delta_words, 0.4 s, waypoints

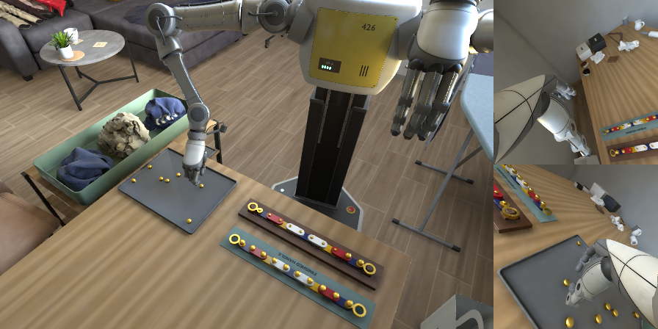R -176 813 743, 0 100 0, -23 0 -97, 14, tips 16 29 122, 18 72 123, 7 47 80, -11 43 71. L 251 281 412, 0 100 0, 37 0 93, 104, tips 9 10 133, 25 -112 135, 6 -113 135, -11 -113 131. Base. Camera 863, -1 71 71, 100 1 0

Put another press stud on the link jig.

R down 43 open 1t500500500i500500500m500500500r500500499 L right 0 tipaway 0 B500500500
